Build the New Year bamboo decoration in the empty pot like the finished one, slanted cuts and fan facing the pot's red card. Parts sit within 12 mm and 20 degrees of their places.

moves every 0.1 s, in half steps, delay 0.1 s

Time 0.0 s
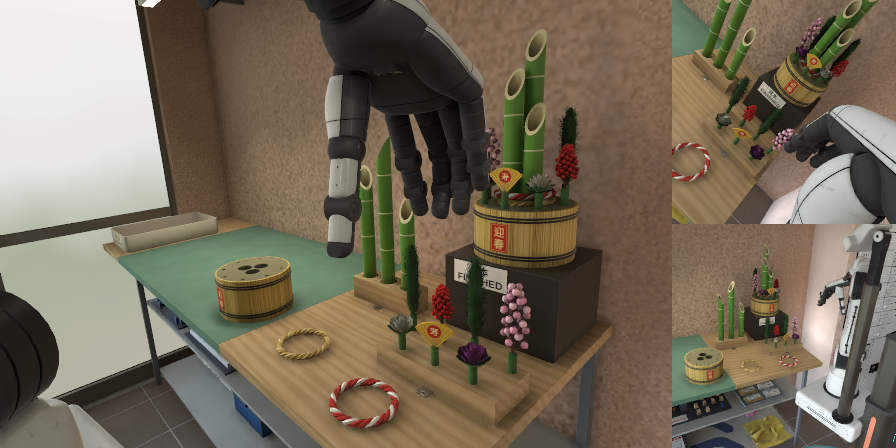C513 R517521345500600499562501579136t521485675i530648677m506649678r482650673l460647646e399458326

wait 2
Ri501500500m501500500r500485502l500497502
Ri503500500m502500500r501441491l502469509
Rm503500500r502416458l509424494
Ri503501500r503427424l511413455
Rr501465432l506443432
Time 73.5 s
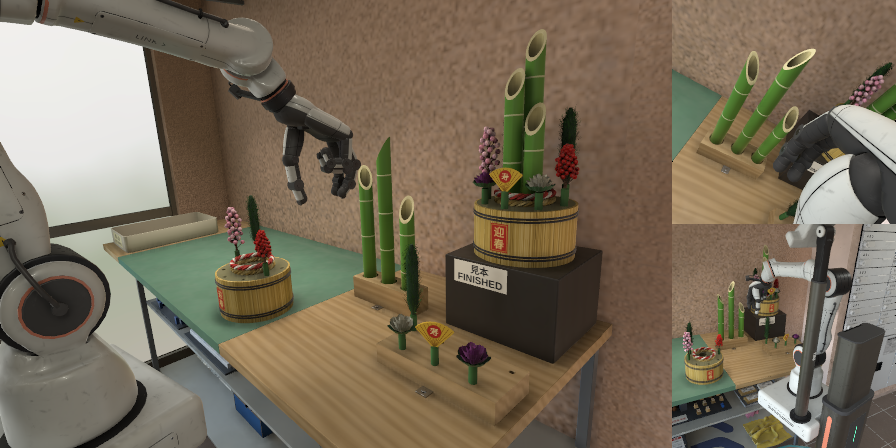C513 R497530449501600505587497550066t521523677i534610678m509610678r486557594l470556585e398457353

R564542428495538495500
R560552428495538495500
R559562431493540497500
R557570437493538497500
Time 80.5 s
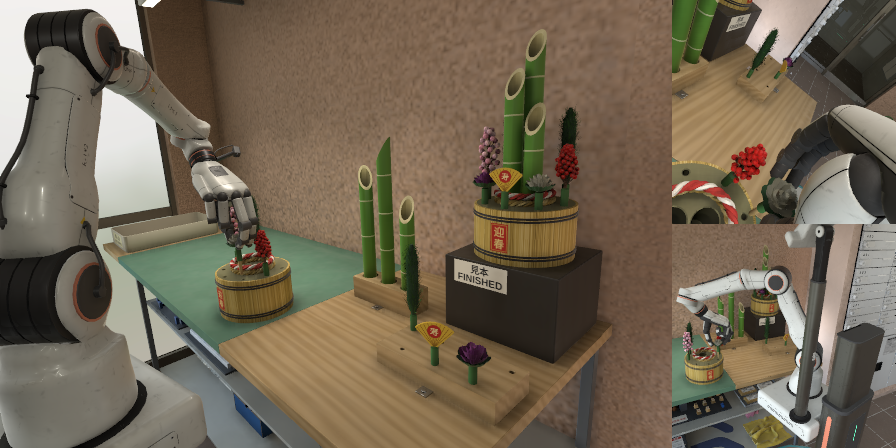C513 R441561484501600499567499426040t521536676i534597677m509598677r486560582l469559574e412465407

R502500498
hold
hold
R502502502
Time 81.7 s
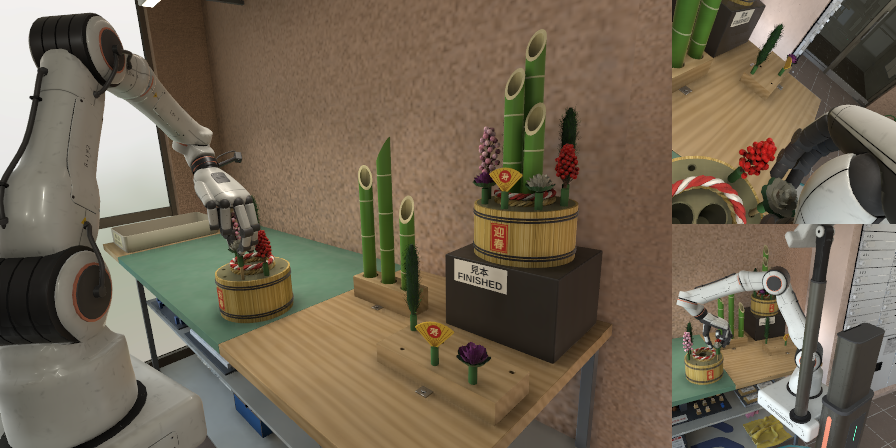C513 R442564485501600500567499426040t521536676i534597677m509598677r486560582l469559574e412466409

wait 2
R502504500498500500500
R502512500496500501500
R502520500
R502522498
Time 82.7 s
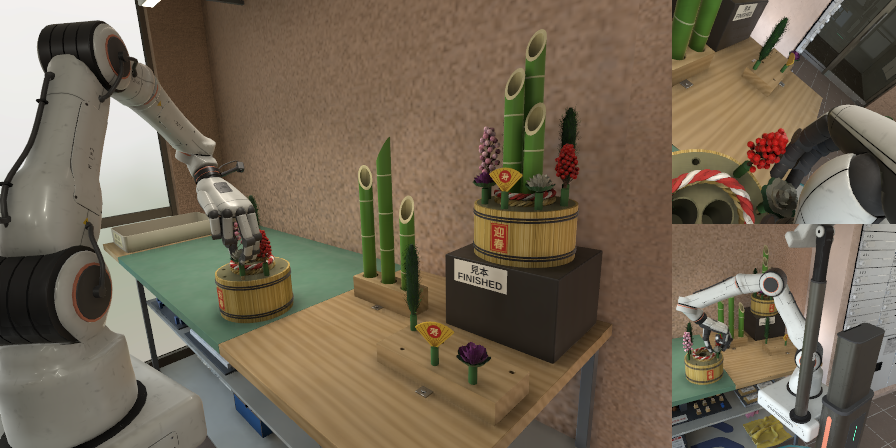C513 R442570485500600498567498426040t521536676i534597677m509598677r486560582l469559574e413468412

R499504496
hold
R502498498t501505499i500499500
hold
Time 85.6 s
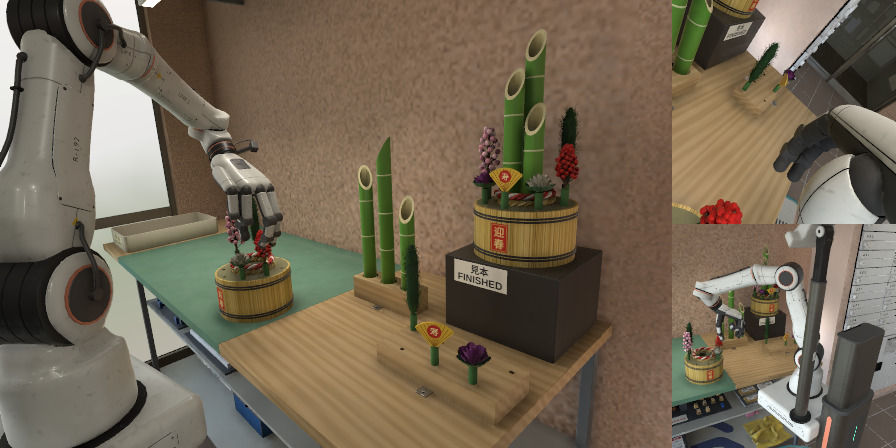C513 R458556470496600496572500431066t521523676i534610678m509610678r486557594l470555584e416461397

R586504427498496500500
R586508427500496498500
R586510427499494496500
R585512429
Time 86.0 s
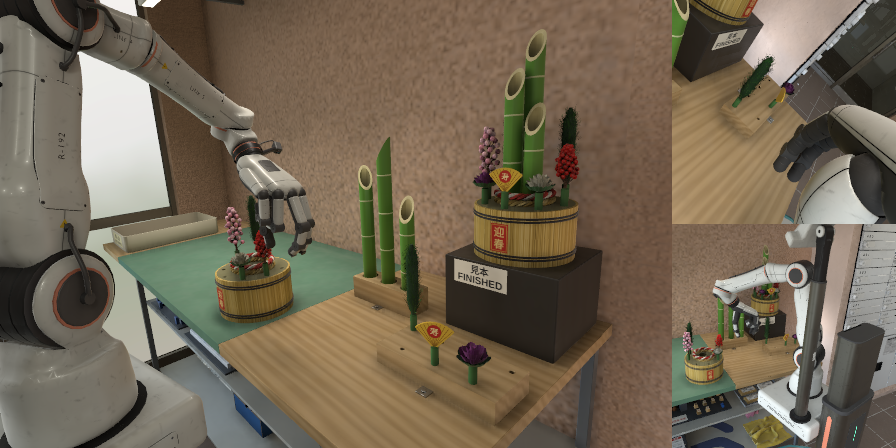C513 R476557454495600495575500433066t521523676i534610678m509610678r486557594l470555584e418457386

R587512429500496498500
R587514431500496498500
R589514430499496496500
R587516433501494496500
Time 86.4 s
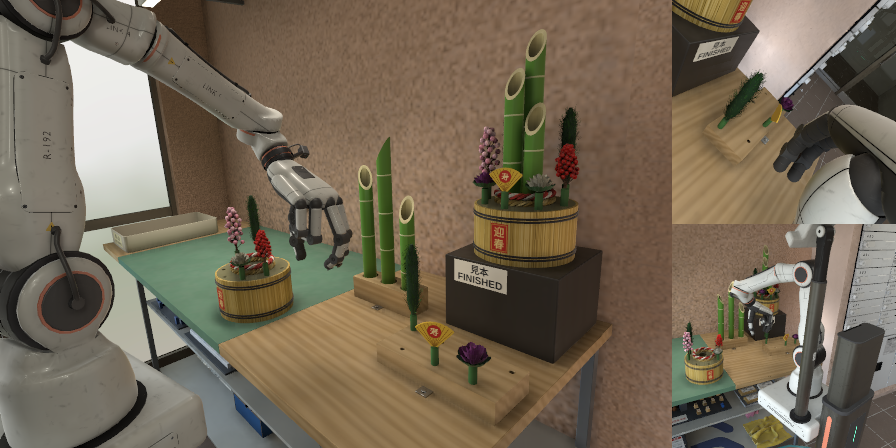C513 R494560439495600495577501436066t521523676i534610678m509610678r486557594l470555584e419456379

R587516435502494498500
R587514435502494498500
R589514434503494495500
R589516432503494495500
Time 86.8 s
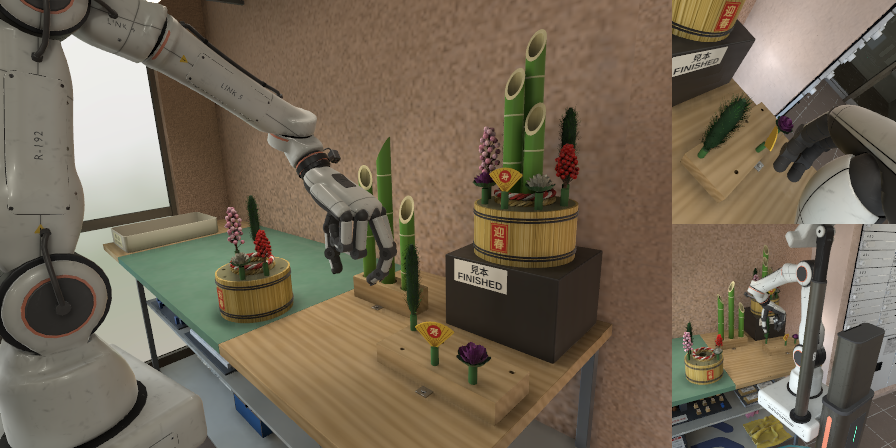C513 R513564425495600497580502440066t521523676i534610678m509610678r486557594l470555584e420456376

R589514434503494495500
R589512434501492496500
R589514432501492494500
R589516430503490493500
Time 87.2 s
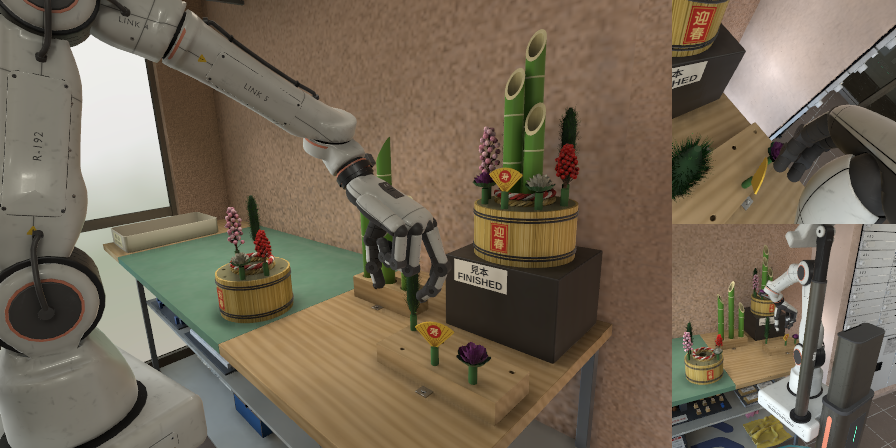C513 R532567411495600499583503445066t521523676i534610678m509610678r486557594l470555584e425457376

R585516433503490493500
R576522438501490494500
R563528448499492492500
R543532463499494494500
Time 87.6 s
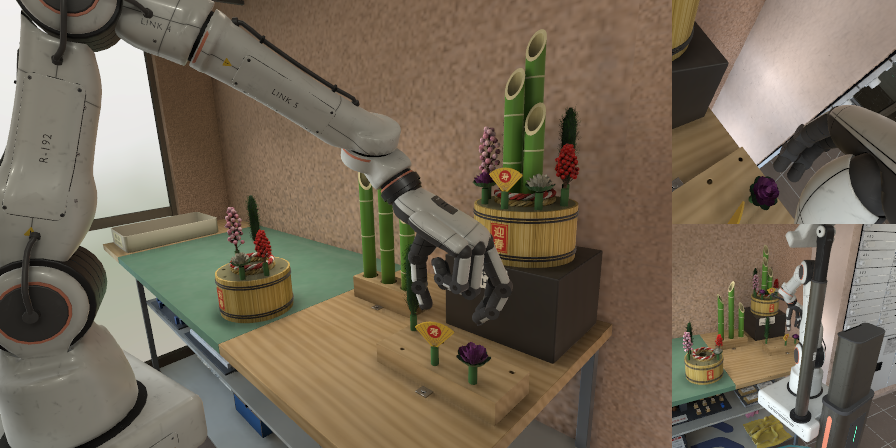C513 R550571397497600500587503452066t521523676i534610678m509610678r486557594l470555584e433458375

R523534480
R509526493
R502514498499500496500
hold
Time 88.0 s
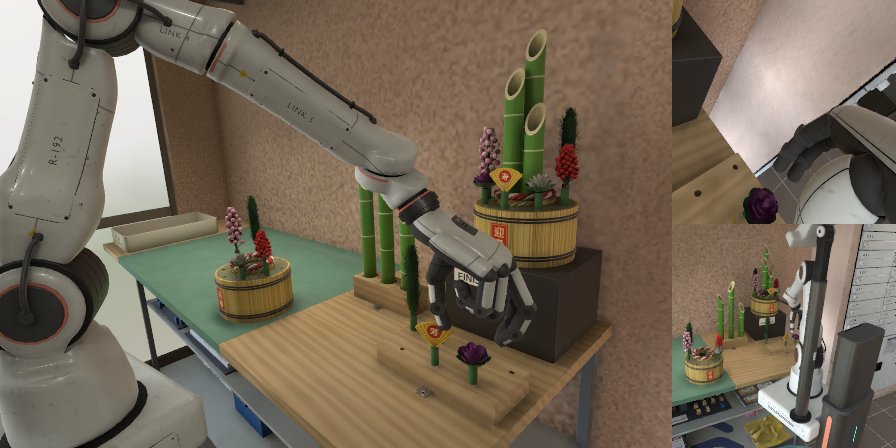C513 R554578393499600500588501453066t521523676i534610678m509610678r486557594l470555584e439460376

hold
hold
R498500500
R498504500
R498514502
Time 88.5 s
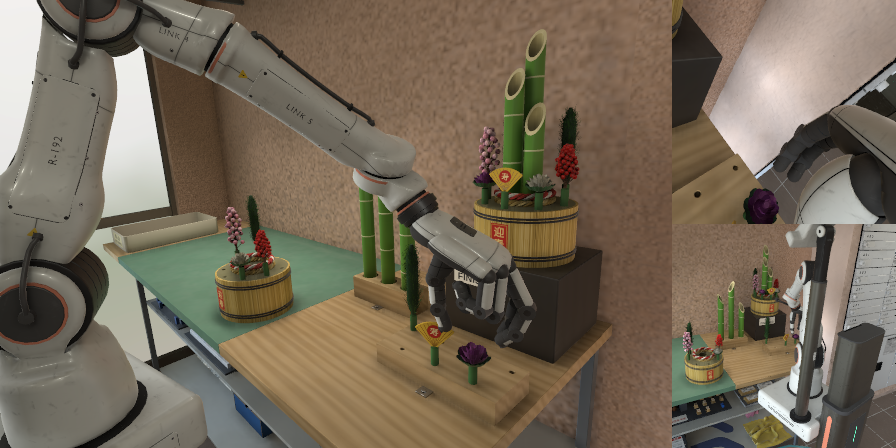C513 R554578393500600500589500453066t521523676i534610678m509610678r486557594l470555584e439460376

R498528502
R498544500
R498544498t500506500i500495500m500495500
R498530498t500511500i500489500m500489500
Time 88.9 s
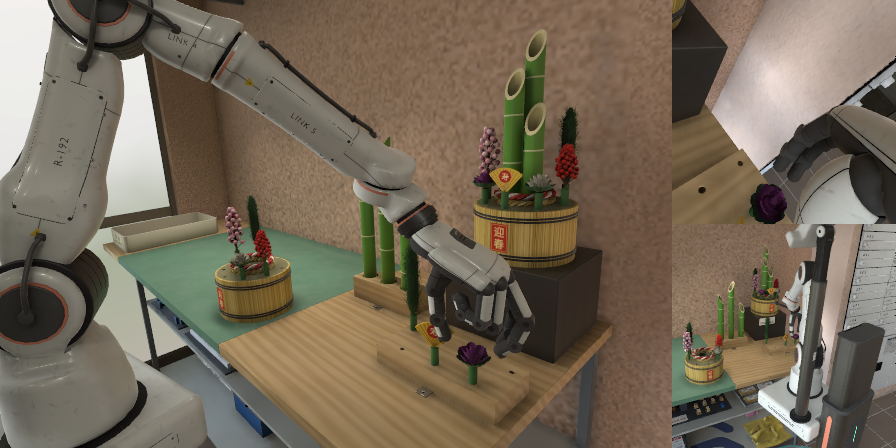C513 R554584393500600500589500454066t521523676i534610678m509610678r486557594l470555584e442461377

R498516500t500512500i500488500m500488500
R498510500t500510500i500490500m500490500
Rt500501500i499500500m500499500r500500499
R498502498t500502500i499501500m500499499r500500496l500501497
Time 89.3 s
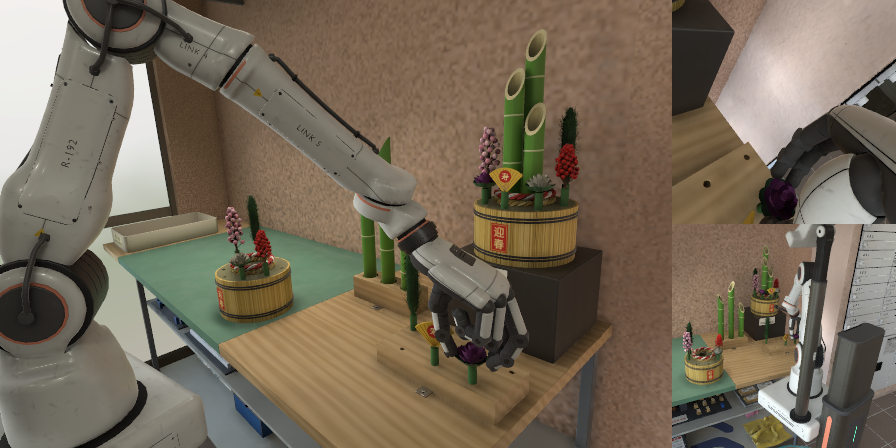C513 R554589393500600500589500454044t521534676i534598678m509599678r486557594l470555584e445462378

Rl501501496
Rt500505499i500497499m500496499r500500496
Rr500500496l501501497
Ri500497500m500497500r500500496l500501497
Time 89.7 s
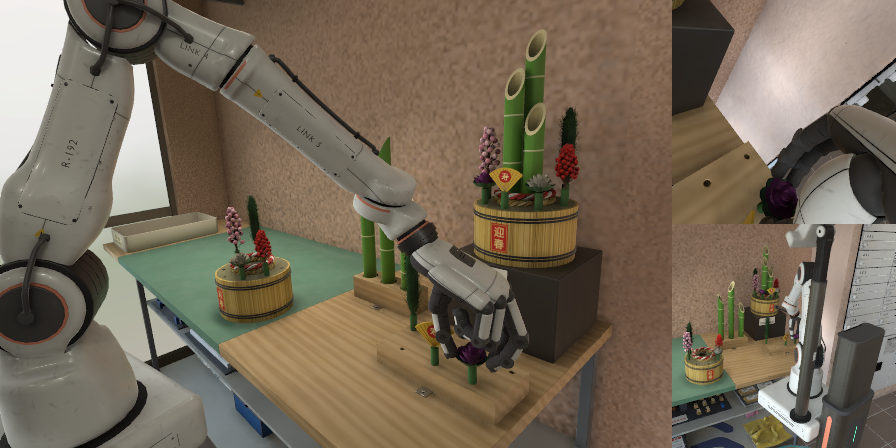C513 R554589393500600500589500454044t521534676i533599678m509599677r486557590l470556581e445462378

Rr500500496l500501497
Rr500501496l500501497
Rt500505499m500497499r500501496l500501497
hold
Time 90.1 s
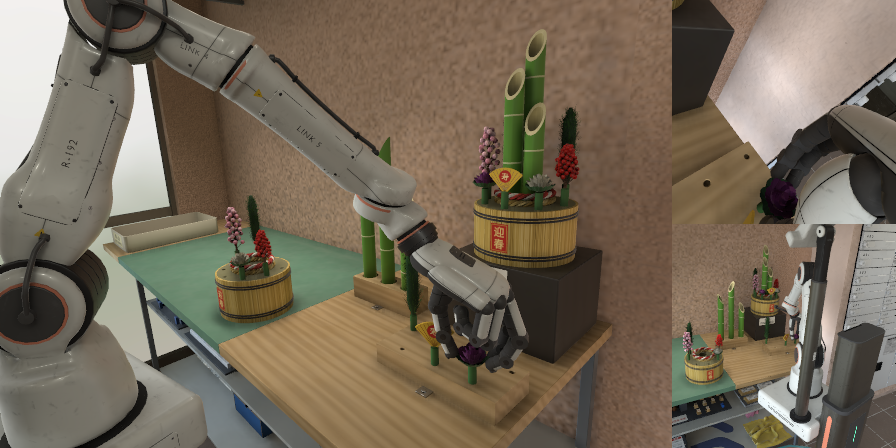C513 R554589393500600500589500454042t521534676i533597678m509598678r486557585l470558577e445462378

Rr499502498l500501498
hold
R496500501
Rr500501499
R498498500
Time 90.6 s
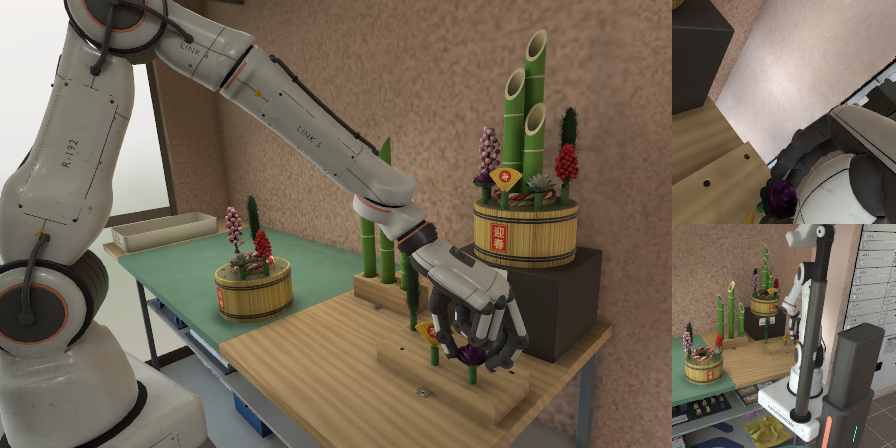C513 R554589393500600500589500453041t522535676i533597678m509598677r486559582l469559574e445462378

hold
Rt500504500m500497500
hold
R498494500i500498500
R498490500t500505499i500497499m500496499
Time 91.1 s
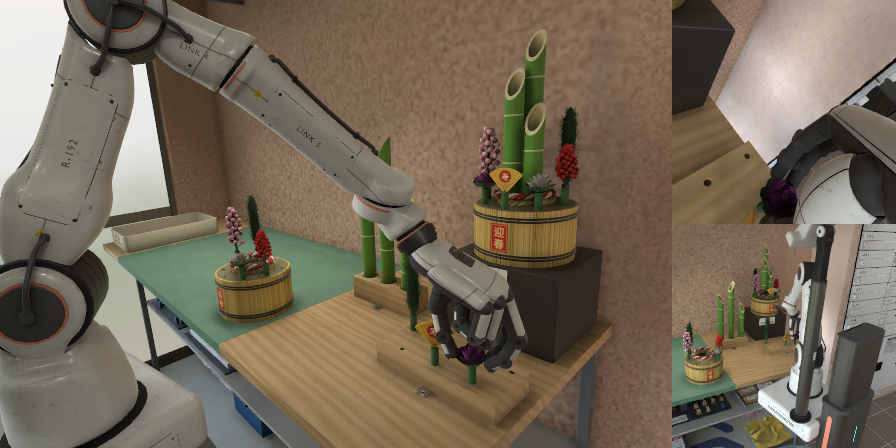C513 R554589393500600500589500454041t522535676i533597678m509598678r486560582l469559574e445462378

R500484500
R500480500t500506499
R498472498
R498460500
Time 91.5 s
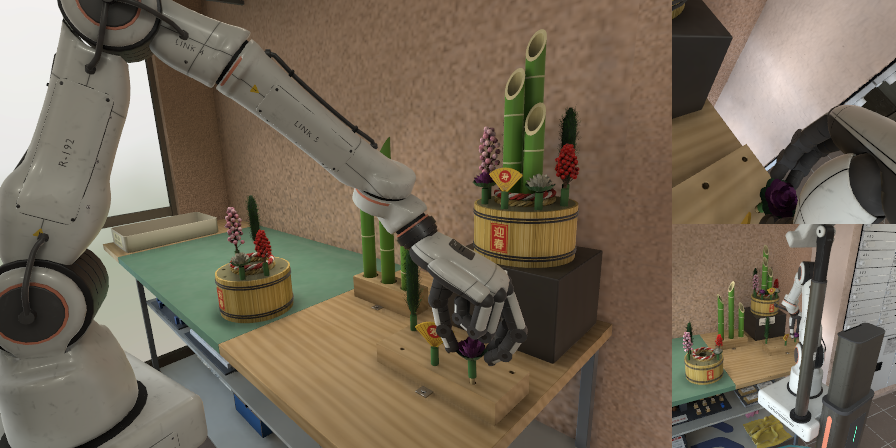C513 R554586393500600500589500453039t522535676i533596677m509597678r486560582l469559574e444462377

R498446500
R488436504
R473424510500498500500
R454424517500496500500
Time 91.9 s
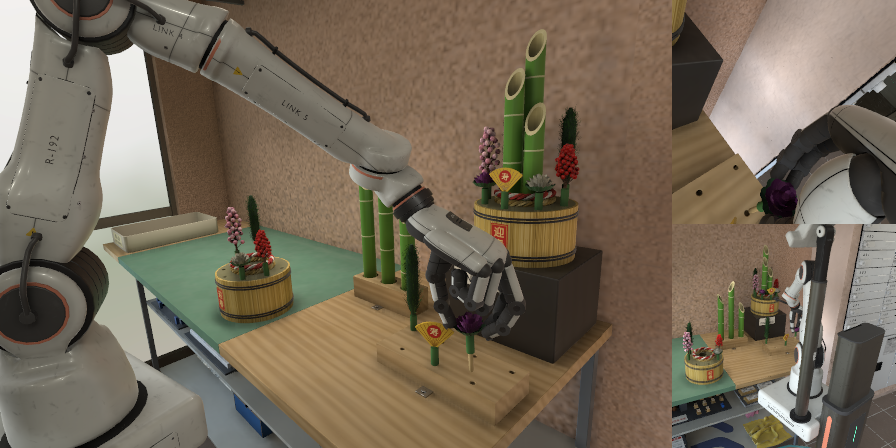C513 R553574394500600500589500454039t522536676i533596677m509597678r486560582l469559574e437459376

R432428522500494502500
R417438526500494502500
R412446531500494502500
R408454536
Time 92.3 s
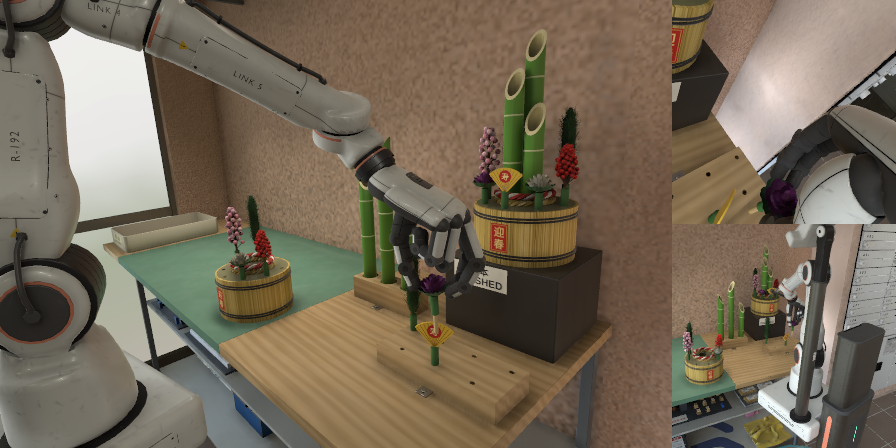C513 R538559399501600500590499457039t522536676i533596677m509597678r486560582l469559574e421456371

R407460538501494504500
R405464540501494504500
R407468542501494504500
R404470546501494504500
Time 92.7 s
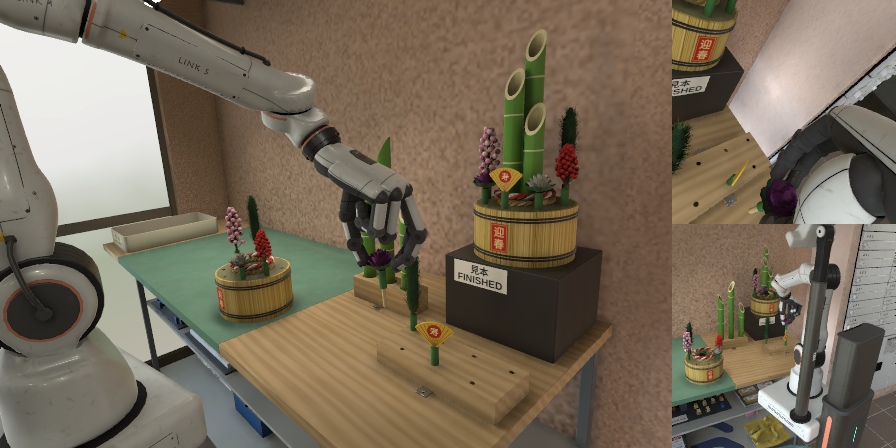C513 R518551408501600500592499460039t522536676i533596677m509597678r486560582l469559574e405455362

R408474546499494506500
R408476550499492506500
R409478554501492504500
R409480558501494504500
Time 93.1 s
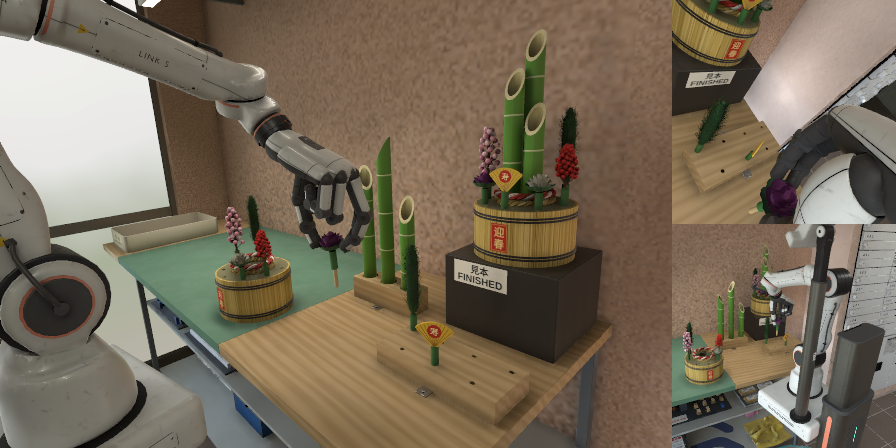C513 R498545419501600499593499465039t522536676i533596677m509597678r486560582l469559574e398457352

R412482559501494506500
R413484565501492506500
R417488565501492504500
R417490569501492504500
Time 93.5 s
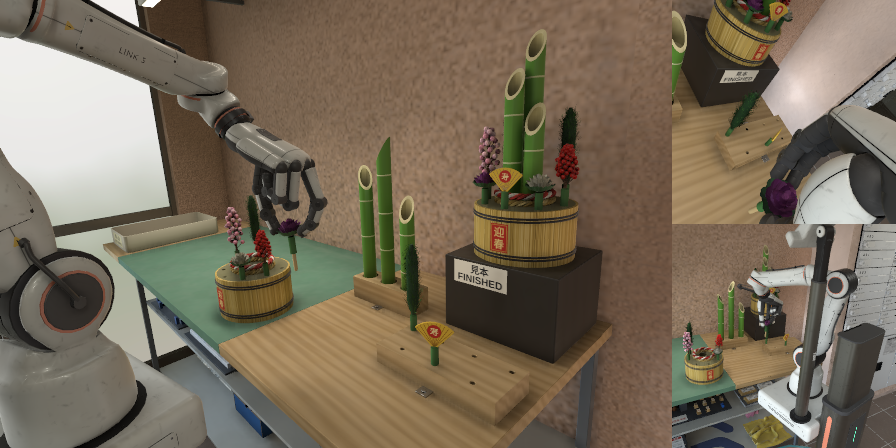C513 R479541432501600500595499469038t522536676i533595677m509597678r486560582l469559574e401458346

R420492572501492506500
R422494576501494506500
R425494580501494504500
R427496581501492504500
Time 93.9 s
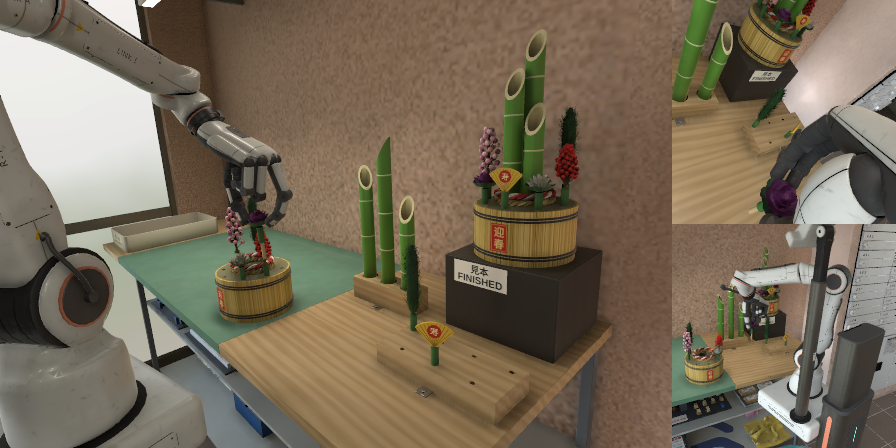C513 R462539448500600500596500473038t522536676i533595677m509597678r486560582l469559574e408456351

R429500583501492504500
R434504585501494504500
R436506586501494504500
R440510588503494504500
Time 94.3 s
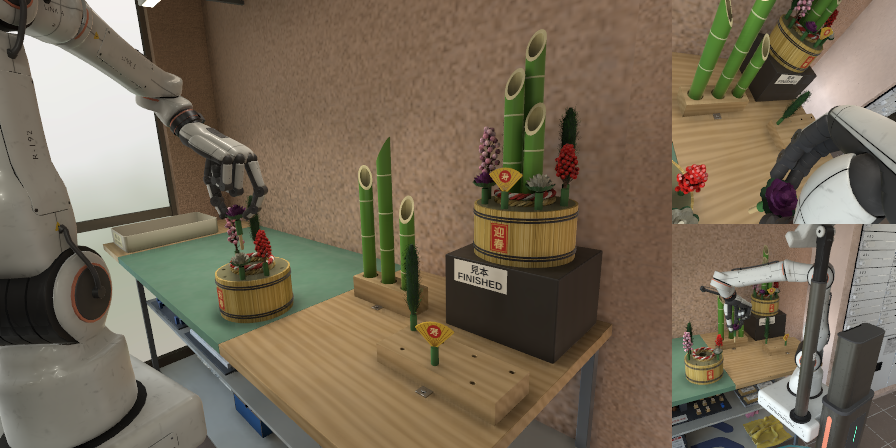C513 R447539466499600499597500478038t522536676i533595677m509597678r486560582l469559574e411455366

R442514589502494502500
R444518589502494502500
R446522589502494502500
R452532588502494502500
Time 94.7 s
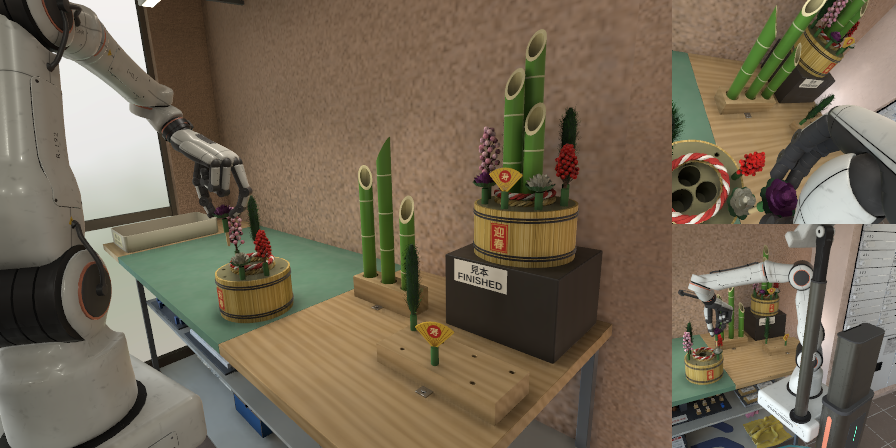C513 R434542486499600499598501482038t522536676i533595677m509597678r486560582l469559574e410457384

R454542586502494502500
R462552574
R472560555504496501500
R483562533
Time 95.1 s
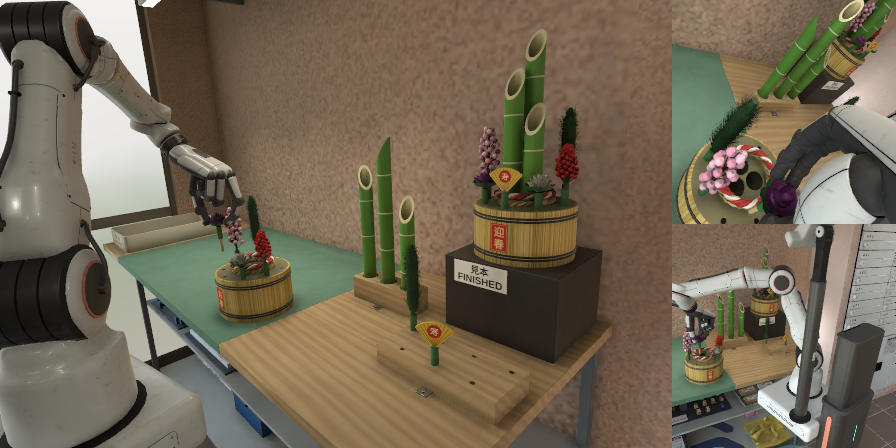C513 R425551503499600498599501485038t522536676i533595677m509597678r486560582l469559574e406463402

R494552513
R500536502
hold
R500502498
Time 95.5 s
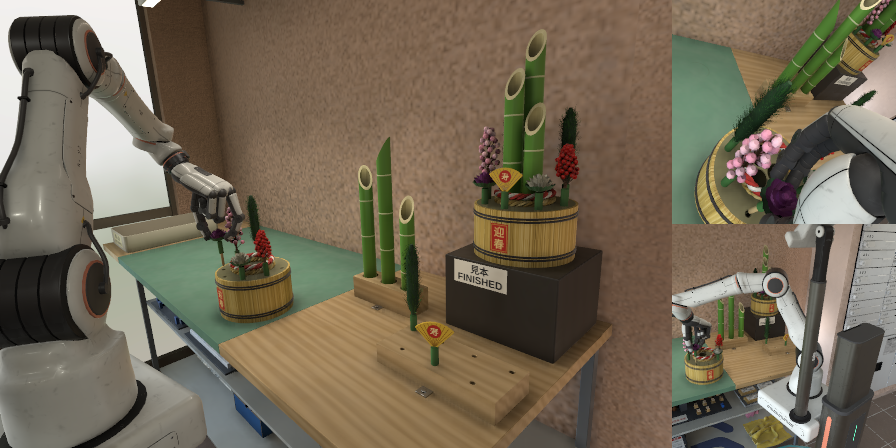C513 R424561506498600499599501486038t522536676i533595677m509597678r486560582l469559574e405466408

hold
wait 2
R502498498
R503498495
hold
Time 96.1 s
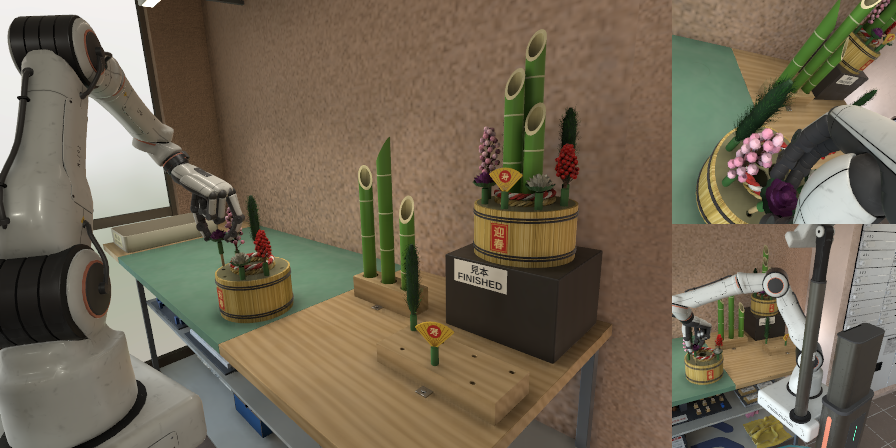C513 R424561506498600500599502486038t522536676i533595677m509597678r486560582l469559574e405466408

hold
hold
R502500500496500503500
R502504500494500503500
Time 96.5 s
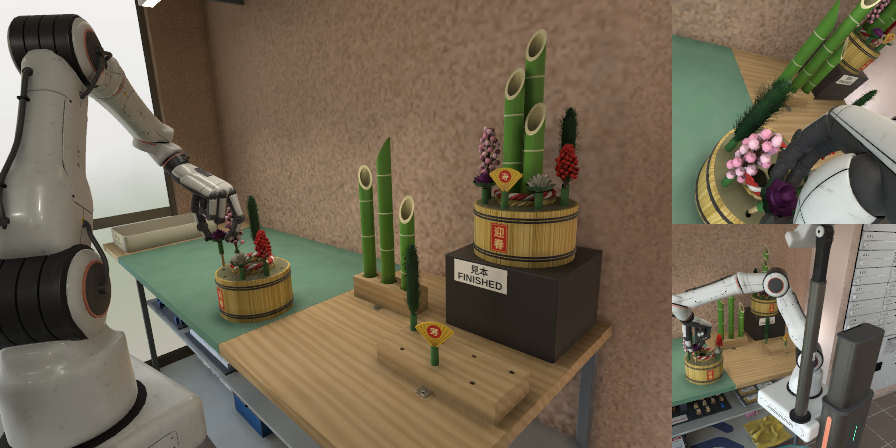C513 R424561506498600500599502486038t522536676i533595677m509597678r486560582l469559574e405466408

R502506500
R502506498498500500500
R502506498
R502506498
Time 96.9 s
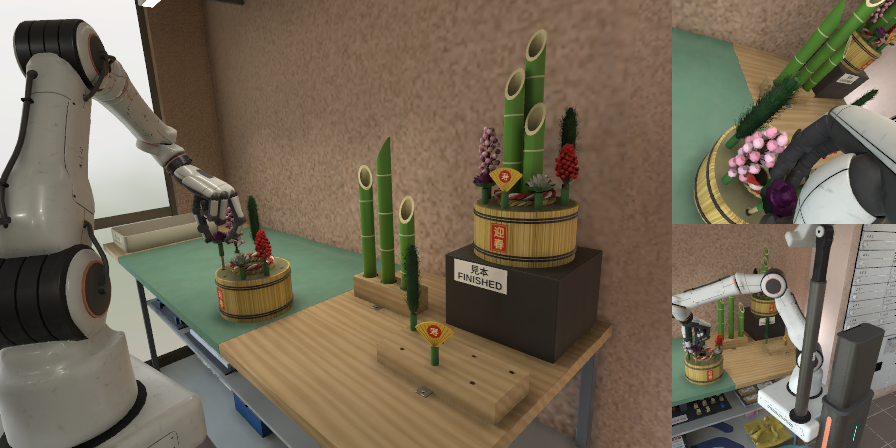C513 R424563506497600497599502486038t522536676i533595677m509597678r486560582l469559574e405467410

R501504496
hold
hold
hold
R498504498500500498500
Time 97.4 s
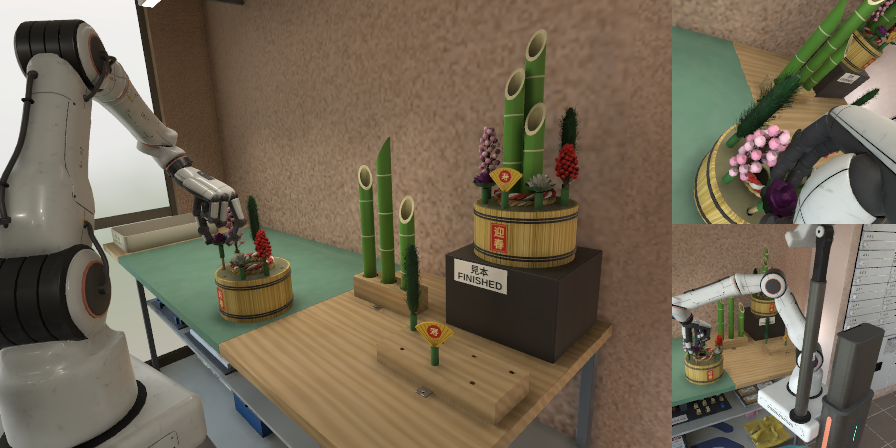C513 R424564506497600497599502486038t522536676i533595677m509597678r486560582l469559574e405467410

R498512498
R498520498
R499522496
R501522496
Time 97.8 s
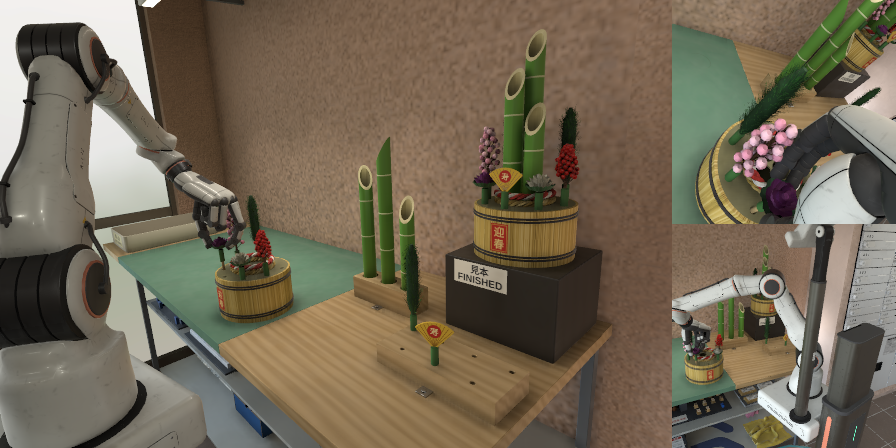C513 R424567506498600496599501486038t522536676i533595677m509597678r486560582l469559574e405468411

R502522498
R502516498
R500510498
R500504498
